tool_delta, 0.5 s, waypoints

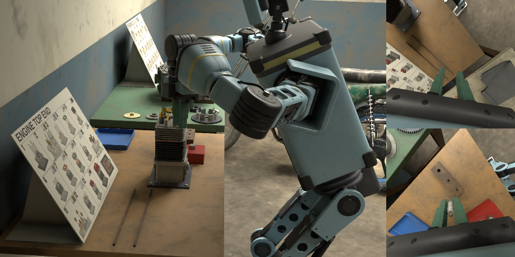R -1 603 2080, 0 100 0, 84 0 -54, 15. L -23 445 1364, 0 100 -1, 51 -1 -86, 25. Base. Camera 760, 1 32 95, 100 -3 0

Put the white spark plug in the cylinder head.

R410539470500500391486 L500500500
